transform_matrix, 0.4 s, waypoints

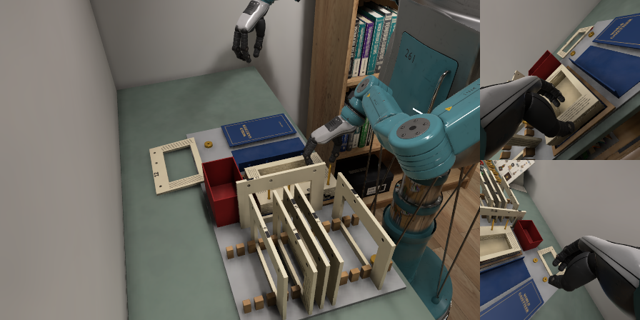R 478 -241 312, 0 0 -100, 91 41 0, 20, tips 15 30 125, 24 64 126, 6 64 125. L 356 -14 79, 5 2 -100, -100 2 -5, 45, tips 15 -17 124, 24 -77 125, 7 -77 126. Base. Camera 756 698 748, -18 -75 -64, -96 28 -5
right matrix: -0.413 0.911 0.000 0.478 0.911 0.413 -0.004 -0.241 -0.004 -0.001 -1.000 0.312; gripper: 0.020; thumb: 0.015 0.030 0.125; index: 0.024 0.064 0.126; middle: 0.006 0.064 0.125
left matrix: -0.019 -0.999 0.047 0.356 -0.999 0.020 0.025 -0.014 -0.026 -0.047 -0.999 0.079; gripper: 0.045; thumb: 0.015 -0.017 0.124; index: 0.024 -0.077 0.125; middle: 0.007 -0.077 0.126
base: 0.000 0.000 0.000

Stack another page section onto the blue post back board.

right matrix: -0.413 0.911 0.001 0.479 0.911 0.413 -0.004 -0.241 -0.004 -0.001 -1.000 0.312; thumb: 0.015 0.029 0.125; middle: 0.006 0.065 0.125
left matrix: -0.019 -0.999 0.046 0.360 -0.999 0.020 0.027 -0.010 -0.028 -0.046 -0.999 0.204; middle: 0.006 -0.077 0.126
